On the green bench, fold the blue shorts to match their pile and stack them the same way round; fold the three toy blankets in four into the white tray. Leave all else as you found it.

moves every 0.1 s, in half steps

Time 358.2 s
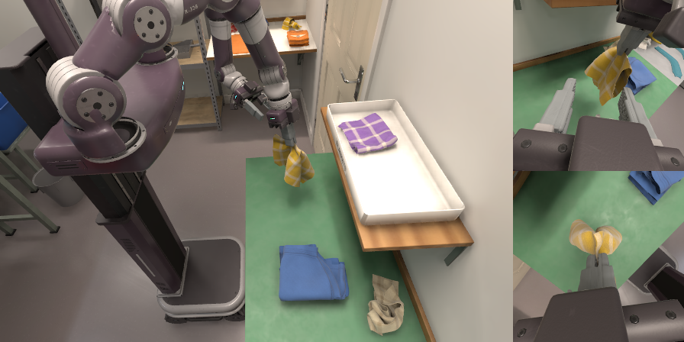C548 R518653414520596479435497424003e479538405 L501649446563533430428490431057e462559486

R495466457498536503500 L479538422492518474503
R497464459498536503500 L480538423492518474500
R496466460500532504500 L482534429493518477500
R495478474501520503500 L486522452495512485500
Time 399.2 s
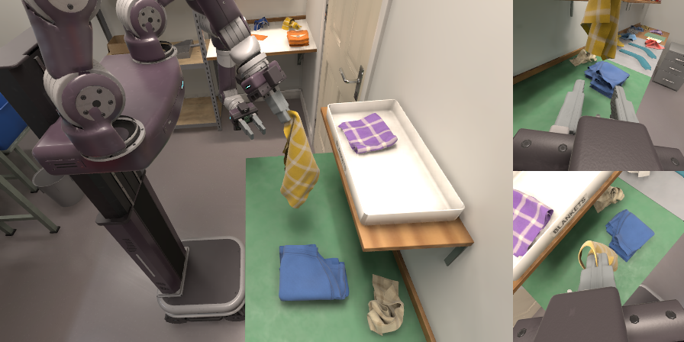C548 R513610389549578460437500423002e457506388 L492658436548514413412501452036e464581486

hold
hold
hold
hold
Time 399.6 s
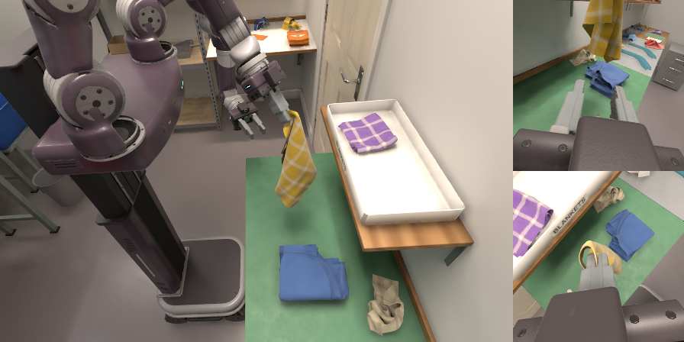C548 R513610389549578460437500423002e457506388 L492658436548514413412501452036e464581486

hold
hold
hold
hold
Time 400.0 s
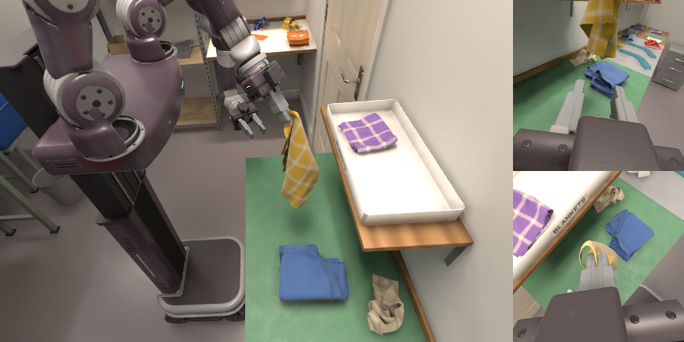C548 R513610389549578460437500423002e457506388 L492658436548514413412501452036e464581486

hold
hold
hold
hold
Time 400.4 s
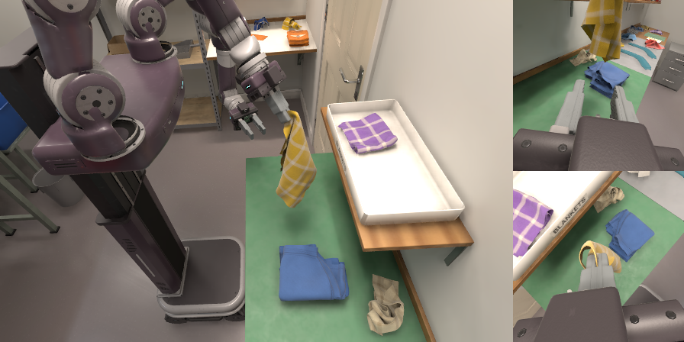C548 R513610389549578460437500423002e457506388 L492658436548514413412501452036e464581486

hold
hold
hold
hold
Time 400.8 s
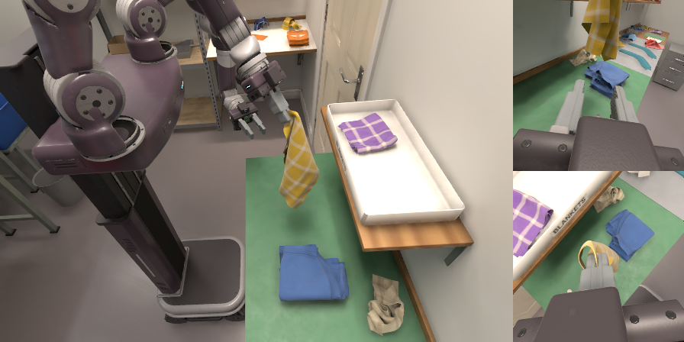C548 R513610389549578460437500423002e457506388 L492658436548514413412501452036e464581486

hold
R498498496500510500500 L504498481498496499500
R497496493500518500500 L510498467498490499500
R498496492500522500500 L512498460498488499500
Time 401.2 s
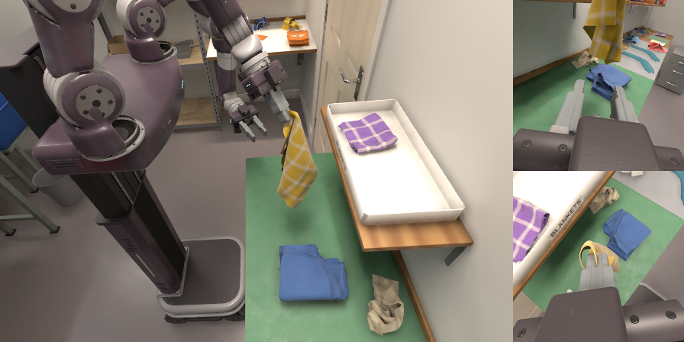C548 R513609388546578457432499427002e457507389 L494658433551513415414500449036e465582483

R500496493500522500500 L512498460498490496500
R499496495501522498500 L512498460498490496500
R498496496501522498500 L512498460498488496500
R496496495500522500500 L512498460497488498500
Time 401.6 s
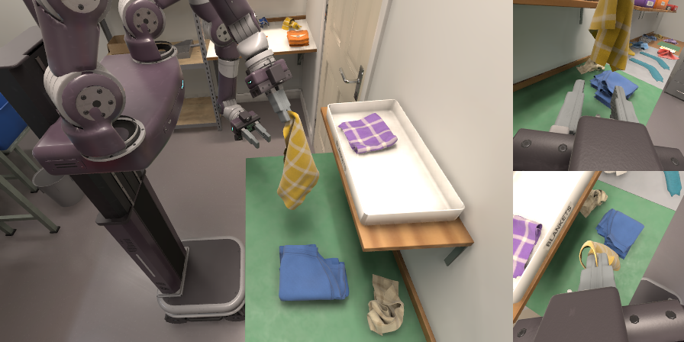C548 R513609388538577449420500440002e459508390 L497658424558510419419501442036e468584475

R497496493500522500500 L512498460497490498500
R497496493500522500500 L512498460498490499500
R499496495500522500500 L512498460499488497500
R499496495500522500500 L512498460498488496500
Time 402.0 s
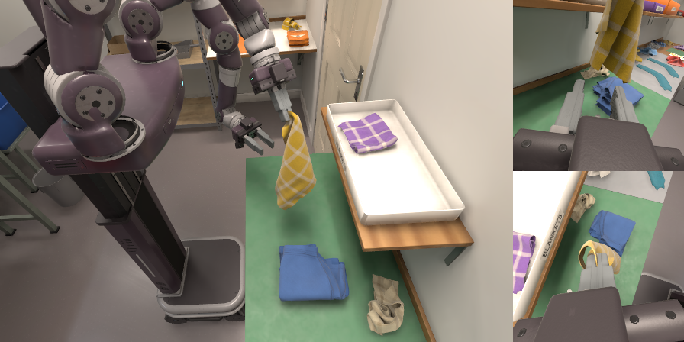C548 R513608387529577444412500453002e462509391 L500658416564509424423501436036e471585464

R498496496500522500500 L512498460497488498500
R498496496500520500500 L512498460497490498500
R498496496500520500500 L511498462497490498500
R498496496501522498500 L511498462498488496500
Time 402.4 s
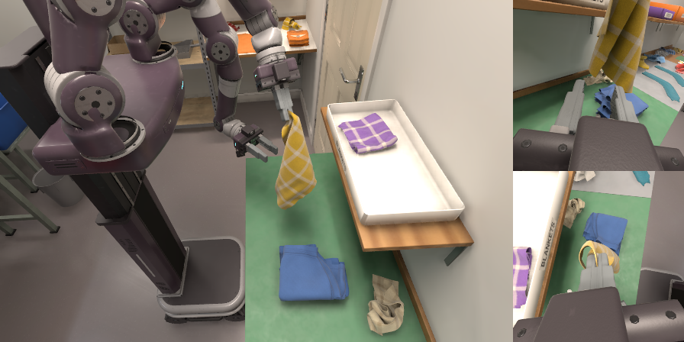C548 R513608387521578440406500467002e465511392 L503659409570506429428501430036e471587452

R498496496500522500500 L512498460497488498500
R498496496500522500500 L512498460498490499500
R498496496500522500500 L512498460498490499500
R497496498500522500500 L511498462498488499500
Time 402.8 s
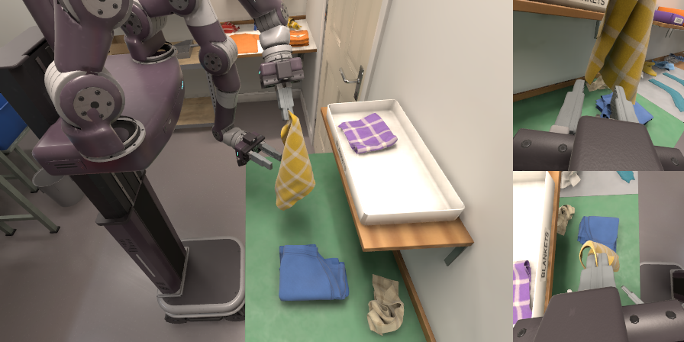C548 R513607386511578438402500482002e467513393 L506659401575504434434501425036e470588439

R497496498500520500500 L509498466497490498500
R497498498500512500500 L504498477498494499500
hold
hold
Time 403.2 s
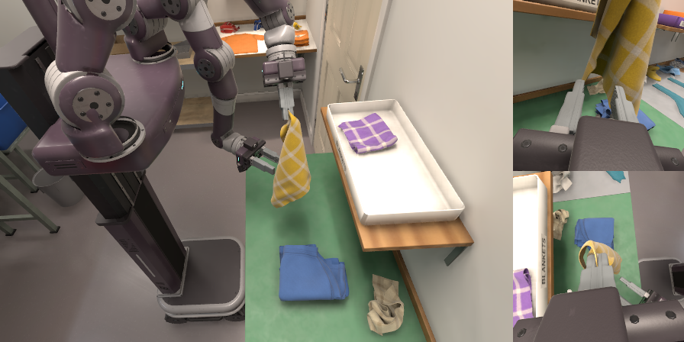C548 R513607386506578437401500490002e469514393 L507659397578504437437500422036e468588431

hold
hold
hold
R497498501
